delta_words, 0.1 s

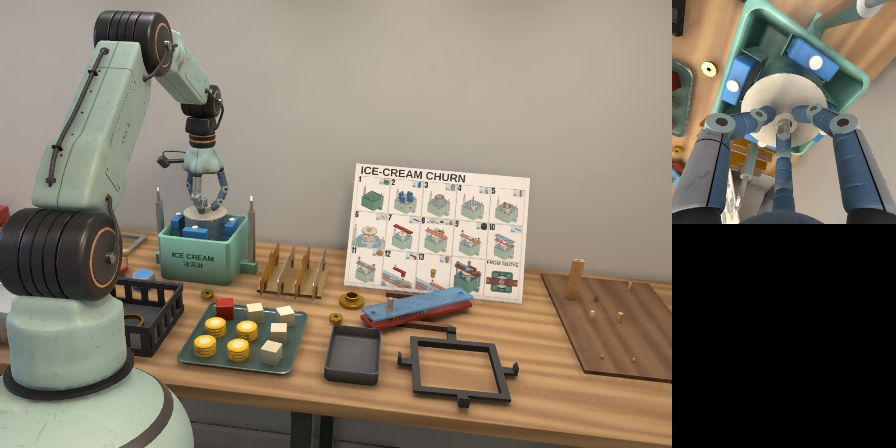R -288 514 1289, 0 100 0, 14 0 99, 22, tips 0 -19 146, 16 9 146, -17 9 146. Base. Camera 679, 2 39 92, 100 -5 0

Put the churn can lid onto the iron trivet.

R up 21 tipaway 0 close 15t500506497i492495496m508496496 B500500500
